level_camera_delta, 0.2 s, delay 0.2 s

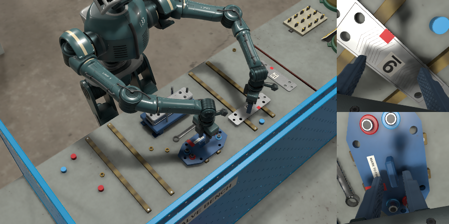R 149 1470 980, 0 100 0, 64 0 -77, 29. L 380 1502 1190, 0 100 0, -34 0 -94, 76. Base. Camera 2364, 0 80 61, 100 0 0

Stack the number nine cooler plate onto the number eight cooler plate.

R500501500500500500500 L499504499500397500500
